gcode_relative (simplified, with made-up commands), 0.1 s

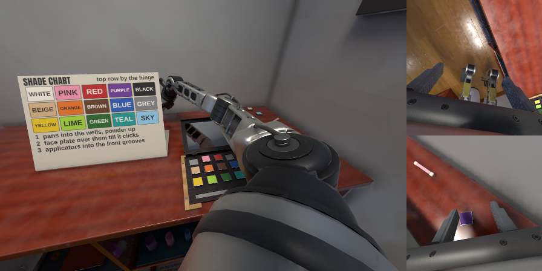R 630 -545 47, 66 1 -75, 2 -100 0, 60. L 442 147 253, 0 0 -100, 0 -100 0, 110. Base. Head -60 34. Camera 84 -77 351, 41 -72 -57, -87 -50 0

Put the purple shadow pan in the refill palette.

G4 P0
